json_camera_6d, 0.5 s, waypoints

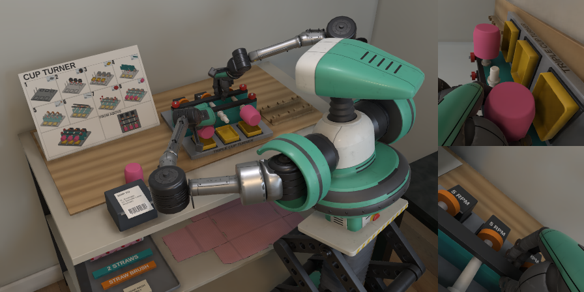R 13 -181 1820, 1 79 62, -49 -53 69, 12, tips 17 38 122, 25 66 127, 7 65 127, -10 43 56, -22 42 51. L -71 -71 1718, -34 18 92, -88 30 -38, 25, tips 26 -27 122, 21 -71 124, 6 -63 121, -10 -43 56, -22 -41 51. Base. Camera 1064, -1 -80 -61
{"right": {"position": [0.013, -0.181, 1.820], "rotation": [-0.869, 0.314, -0.381, -0.494, -0.533, 0.687], "gripper": 0.012, "thumb": [0.017, 0.038, 0.122], "index": [0.025, 0.066, 0.127], "middle": [0.007, 0.065, 0.127], "ring": [-0.010, 0.043, 0.056], "little": [-0.022, 0.042, 0.051]}, "left": {"position": [-0.071, -0.071, 1.718], "rotation": [0.340, 0.939, -0.054, -0.876, 0.296, -0.380], "gripper": 0.025, "thumb": [0.026, -0.027, 0.122], "index": [0.021, -0.071, 0.124], "middle": [0.006, -0.063, 0.121], "ring": [-0.010, -0.043, 0.056], "little": [-0.022, -0.041, 0.051]}, "base": [0.000, 0.000, 0.000]}

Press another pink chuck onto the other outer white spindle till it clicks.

{"right": {"position": [0.009, -0.172, 1.808], "rotation": [-0.855, 0.320, -0.407, -0.518, -0.513, 0.685], "gripper": 0.000, "thumb": [0.023, 0.080, 0.093], "index": [0.019, 0.031, 0.110], "middle": [0.004, 0.033, 0.108], "ring": [-0.011, 0.043, 0.056], "little": [-0.021, 0.041, 0.052]}, "left": {"position": [-0.080, -0.093, 1.728], "rotation": [0.352, 0.936, -0.031, -0.863, 0.311, -0.399], "gripper": 0.010, "thumb": [0.023, -0.068, 0.102], "index": [0.021, -0.051, 0.118], "middle": [0.006, -0.053, 0.117], "ring": [-0.010, -0.043, 0.056], "little": [-0.021, -0.041, 0.052]}, "base": [-0.001, 0.000, 0.001]}
